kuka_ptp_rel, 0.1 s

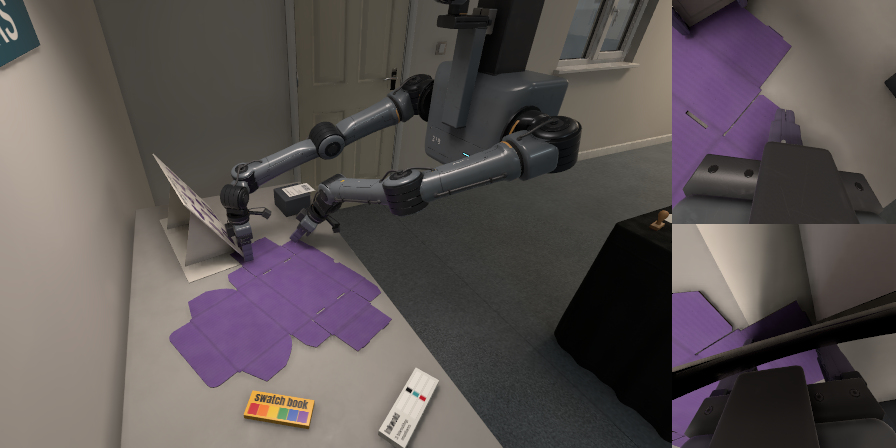R joints 64 7 -13 14 -50 -73 47, 666 -261 23, -3 -3 -100, 1 -100 3, 74. L joints 69 -17 -108 60 -37 -32 115, 488 -266 20, 47 -38 -80, -64 -77 -1, 0. Torso joints 411. Base. Camera 825 726 760, -38 -75 -55, -90 44 2

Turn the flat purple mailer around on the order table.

R: PTP_REL {A1 -0.27, A2 -0.34, A3 0.93, A4 0.30, A5 1.88, A6 -0.83, A7 -1.98}
R: GRIP(71.0)
L: GRIP(5.0)
